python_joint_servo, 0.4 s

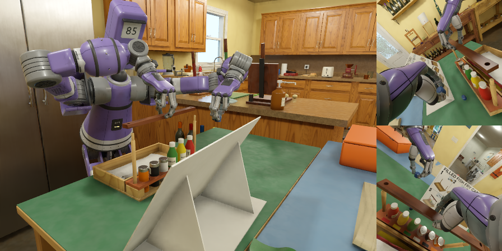R joints 144 28 -84 110 79 -82 65, 499 18 247, 0 0 -100, 94 35 0, 18, tips 15 29 125, 24 62 125, 6 62 125, -11 43 56. L joints 128 53 -74 83 117 -76 -35, 568 195 229, 1 -10 -99, -39 92 -10, 13, tips 16 -33 124, 24 -61 125, 7 -62 125, -11 -43 56. Torso joints 324. Base. Camera 1218 -372 424, -80 54 -26, 56 83 1
right.servo_j([2.513, 0.484, -1.465, 1.918, 1.386, -1.425, 1.128])
right.gripper.move(0.018)
right.move_thumb(0.015, 0.029, 0.125)
right.move_index(0.024, 0.062, 0.125)
right.move_middle(0.006, 0.062, 0.125)
right.move_ring(-0.011, 0.043, 0.056)
left.servo_j([2.237, 0.931, -1.286, 1.446, 2.035, -1.330, -0.610])
left.gripper.move(0.013)
left.move_thumb(0.016, -0.033, 0.124)
left.move_index(0.024, -0.061, 0.125)
left.move_middle(0.007, -0.062, 0.125)
left.move_ring(-0.011, -0.043, 0.056)
torso.move(0.324)
base.move(0.000, 0.000, 0.000)

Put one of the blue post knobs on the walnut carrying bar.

right.servo_j([2.513, 0.436, -1.475, 1.914, 1.364, -1.445, 1.201])
right.gripper.move(0.004)
right.move_thumb(0.018, 0.055, 0.116)
right.move_index(0.022, 0.050, 0.121)
right.move_middle(0.006, 0.051, 0.119)
left.gripper.move(0.000)
left.move_thumb(0.018, -0.056, 0.115)
left.move_index(0.022, -0.051, 0.121)
left.move_middle(0.006, -0.049, 0.118)
